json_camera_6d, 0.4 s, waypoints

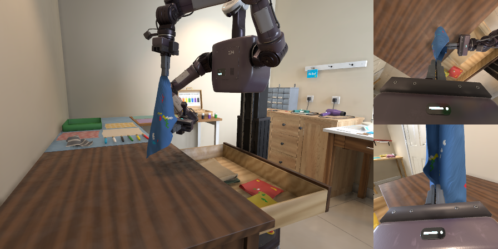R -63 24 901, -37 26 -89, -93 -16 34, 2. L -84 -201 812, -5 98 17, 52 -12 85, 2. Base. Camera 451, 0 -99 -17
{"right": {"position": [-0.063, 0.024, 0.901], "rotation": [0.052, -0.953, -0.298, -0.928, -0.157, 0.339], "gripper": 0.002}, "left": {"position": [-0.084, -0.201, 0.812], "rotation": [-0.853, -0.130, 0.506, 0.520, -0.119, 0.846], "gripper": 0.002}, "base": [0.000, 0.000, 0.000]}

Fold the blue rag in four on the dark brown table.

{"right": {"position": [-0.063, 0.007, 0.924], "rotation": [0.104, -0.913, -0.395, -0.943, -0.217, 0.253], "gripper": 0.000}, "left": {"position": [-0.069, -0.199, 0.806], "rotation": [-0.907, -0.280, 0.313, 0.361, -0.139, 0.922], "gripper": 0.000}, "base": [0.000, 0.000, 0.000]}
